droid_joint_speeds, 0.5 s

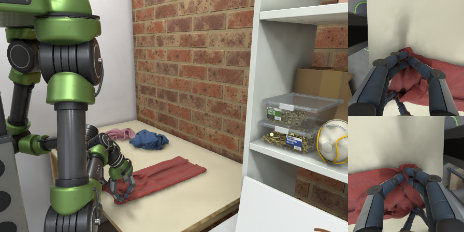R joints -56 -26 131 -36 -86 -118, 266 -60 20, 0 0 -100, -99 17 0, 0, tips 0 -10 145, 12 6 146, -12 4 147. L joints -52 -29 133 -35 -84 -120, 268 80 20, 0 0 -100, 99 17 0, 0, tips 0 13 145, 12 -5 148, -12 -3 147. Torso joints 603. Base. Camera -131 -867 587, 61 75 -27, 78 -63 0

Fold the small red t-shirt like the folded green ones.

[0.10, 0.06, 0.07, 0.04, -0.05, -0.15, 1.00, 0.000, 0.019, -0.016, 0.000, -0.017, -0.013, 0.000, -0.017, -0.012, 0.09, 0.06, 0.08, 0.04, -0.07, -0.15, 1.00, 0.000, -0.047, -0.031, 0.000, 0.037, -0.025, 0.000, 0.037, -0.024, 0.000, 0.000, 0.000, 0.000]
